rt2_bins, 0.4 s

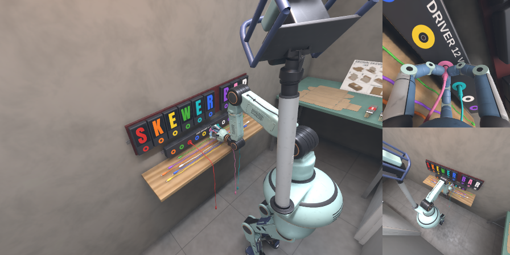R 575 -44 866, 100 -3 -6, 0 -87 50, 6, tips 0 -12 132, 8 5 132, -9 6 133. Base. Camera -244 711 1661, 68 -47 -56, -62 -78 -10

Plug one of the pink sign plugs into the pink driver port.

0 128 128 128 128 128 128 213 128 128 128 128 128 128 128 128 128 128 128 128
